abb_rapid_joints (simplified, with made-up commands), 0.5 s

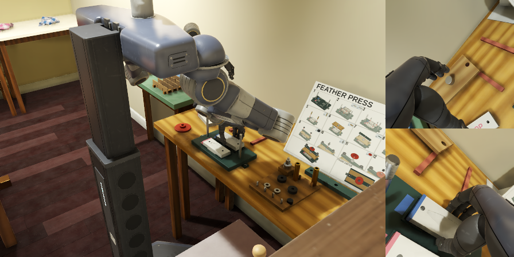R joints 9 51 -107 96 8 -87 97, 395 40 47, 8 -4 -100, 100 5 8, 41, tips 15 17 124, 21 73 125, 4 73 125, -12 73 122, -27 70 110. L joints 61 53 -66 112 51 -86 12, 480 222 238, 0 0 -100, -94 34 0, 96, tips 15 12 123, 21 -106 124, 4 -106 125, -13 -107 122, -28 -104 102. Torso joints 645. Base. Camera -395 -868 807, 48 72 -51, 82 -57 -3
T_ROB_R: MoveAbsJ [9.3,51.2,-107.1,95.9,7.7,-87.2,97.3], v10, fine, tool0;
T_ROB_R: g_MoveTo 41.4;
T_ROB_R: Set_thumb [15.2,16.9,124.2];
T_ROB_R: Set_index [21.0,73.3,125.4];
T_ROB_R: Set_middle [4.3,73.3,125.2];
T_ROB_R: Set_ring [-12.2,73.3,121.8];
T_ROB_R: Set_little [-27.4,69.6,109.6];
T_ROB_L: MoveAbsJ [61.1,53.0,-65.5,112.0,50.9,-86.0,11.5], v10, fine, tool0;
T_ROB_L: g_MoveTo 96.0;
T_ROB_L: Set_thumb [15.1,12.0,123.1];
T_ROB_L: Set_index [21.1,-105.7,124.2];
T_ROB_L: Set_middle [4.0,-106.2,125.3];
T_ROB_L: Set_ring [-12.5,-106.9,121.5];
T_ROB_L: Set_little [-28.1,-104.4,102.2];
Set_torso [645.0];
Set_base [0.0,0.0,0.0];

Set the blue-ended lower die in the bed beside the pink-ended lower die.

T_ROB_R: MoveAbsJ [10.5,50.5,-106.9,95.7,8.6,-85.0,97.8], v20, fine, tool0;
T_ROB_R: g_MoveTo 26.7;
T_ROB_R: Set_thumb [15.5,38.8,119.4];
T_ROB_R: Set_index [20.7,61.5,123.2];
T_ROB_R: Set_middle [3.7,66.2,123.1];
T_ROB_R: Set_ring [-12.7,70.7,121.5];
T_ROB_R: Set_little [-27.5,69.9,109.6];
T_ROB_L: MoveAbsJ [61.2,53.0,-65.5,112.1,50.9,-86.0,11.5], v10, fine, tool0;
